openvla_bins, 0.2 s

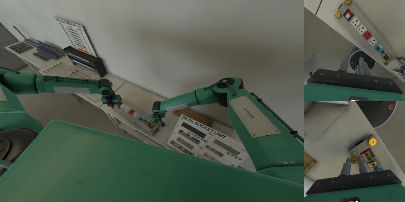R 43 165 822, 1 57 82, -87 41 -28, 23. L -257 44 724, 0 57 82, 100 3 -2, 32. Base. Head 14 55. Camera 855, 0 -57 -82

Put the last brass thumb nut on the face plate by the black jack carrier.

128 130 131 128 128 128 0 128 128 128 128 128 128 75 128 128 128 128 128
